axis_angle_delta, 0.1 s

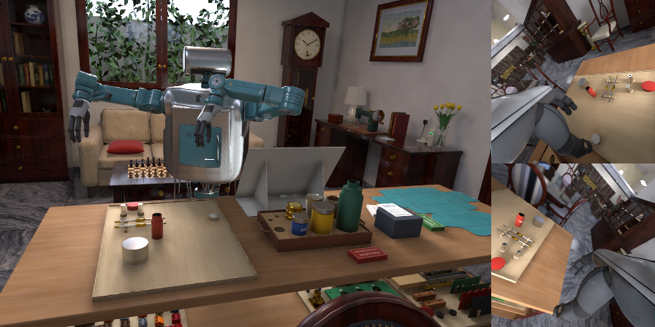R 469 -360 1093, 0 0 -100, 98 17 0, 67, tips 16 6 124, 24 87 125, 7 88 126. L 411 101 1106, 0 1 -100, -100 8 0, 63, tips 15 -8 125, 24 -86 125, 7 -86 125. Base. Camera 1617 450 1391, -95 -15 -28, -17 98 6

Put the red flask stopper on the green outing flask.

right position: 0.0 0.0 0.0; rotation: 0.92 -0.30 0.24 0.1; gripper: 6.7; thumb: 0.0 -0.1 0.0; index: 0.0 0.0 0.0; middle: 0.0 0.0 0.0
left position: 1.0 -6.2 -2.0; rotation: -0.81 -0.48 -0.34 0.4; gripper: 6.3; thumb: 0.0 0.0 -0.1; index: 0.0 0.0 0.0; middle: 0.0 0.0 0.0
base: 0.0 0.0 0.0
